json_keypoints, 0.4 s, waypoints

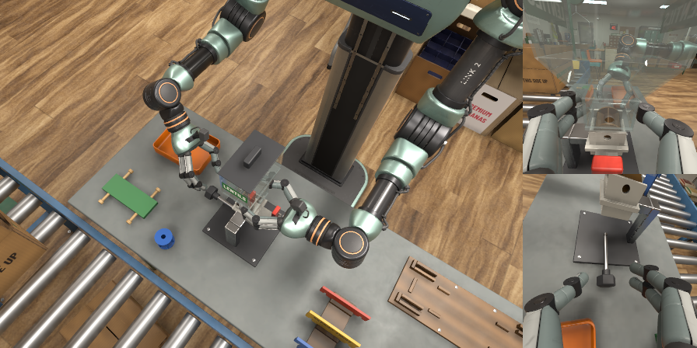R 485 -166 882, 21 68 -70, 96 1 29, 57, tips 0 -39 145, 12 36 147, -12 35 147. L 496 -18 983, 0 -99 -14, -100 0 0, 55, tips 0 36 145, 12 -36 147, -12 -36 147. Base. Camera 787 153 1725, -41 -22 -88, -56 83 5
{"right": {"points": [459.2, -248.5, 965.9, 447.5, -166.6, 870.7, 521.6, -166.2, 893.6], "thumb": [0.0, -39.0, 145.5], "index": [11.5, 35.8, 147.0], "middle": [-11.5, 35.4, 146.7]}, "left": {"points": [496.1, 100.7, 1000.3, 458.5, -18.0, 983.2, 533.8, -18.0, 983.2], "thumb": [0.0, 36.5, 145.4], "index": [11.5, -36.0, 146.7], "middle": [-11.5, -35.9, 146.6]}, "base": [0.0, 0.0, 0.000]}

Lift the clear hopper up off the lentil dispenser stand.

{"right": {"points": [471.9, -193.6, 1069.3, 448.7, -101.9, 986.1, 523.9, -102.5, 999.5], "thumb": [0.0, -38.1, 145.5], "index": [11.5, 36.2, 147.1], "middle": [-11.5, 35.7, 146.8]}, "left": {"points": [496.9, 190.9, 1038.6, 466.6, 72.1, 1021.9, 527.2, 72.1, 1021.9], "thumb": [0.0, 13.6, 139.5], "index": [11.5, -17.4, 143.4], "middle": [-11.5, -17.4, 143.4]}, "base": [0.0, 0.1, 0.000]}
